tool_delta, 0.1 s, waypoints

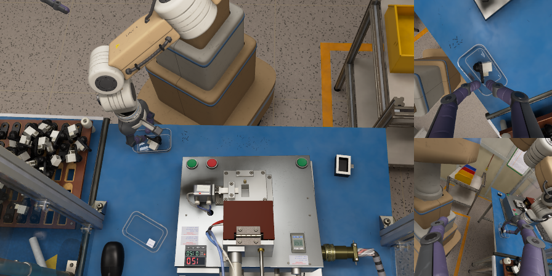R -386 786 702, 88 43 -21, -3 -40 -92, 126, tips 0 -74 146, 0 74 147. L -242 1010 427, 3 100 4, -53 4 -85, 9, tips 0 13 146, 0 -12 146. Camera 1063, -7 92 38, 100 8 0

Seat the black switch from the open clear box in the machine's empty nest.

R500500500500500500500 L500504509501500505499t500499500i500500500
